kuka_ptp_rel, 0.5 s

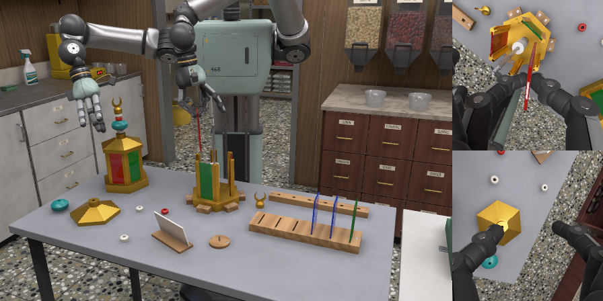R joints 129 75 -118 109 -71 20 111, 520 -360 1135, 26 35 -90, 91 22 35, 53, tips 0 -36 145, 23 103 129, 0 35 147, -23 103 129. L joints 140 -11 -115 98 -59 43 -57, 423 -81 1155, 6 16 -98, 28 -95 -14, 0, tips 0 10 144, 23 -77 145, 0 -5 146, -23 -77 145. Torso joints 803. Base. Camera 1613 140 1489, -93 -10 -36, -10 99 -2

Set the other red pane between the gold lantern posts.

R: PTP_REL {A1 0.10, A2 0.23, A3 0.02, A4 0.15, A5 -0.11, A6 -0.02, A7 -0.07}
R: GRIP(53.3)
L: PTP_REL {A1 -2.06, A2 -1.87, A3 -0.14, A4 0.72, A5 1.69, A6 -3.13, A7 -0.95}
